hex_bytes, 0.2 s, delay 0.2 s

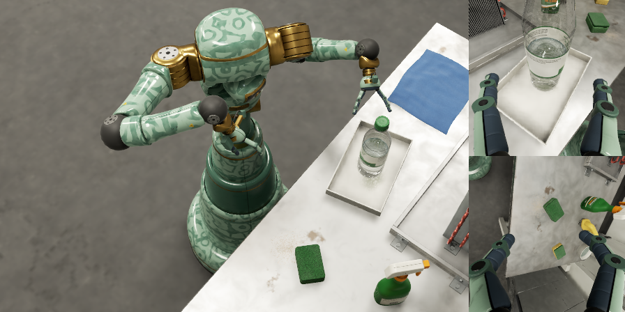R -30 1466 823, 44 88 -17, 82 -47 -32, 60, tips 0 -36 97, 0 35 97. L 320 1648 1055, 5 47 -88, -100 0 -6, 83, tips 0 50 97, 0 -50 97. Camera 2766, -4 87 49, 100 4 0

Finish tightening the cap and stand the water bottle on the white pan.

done
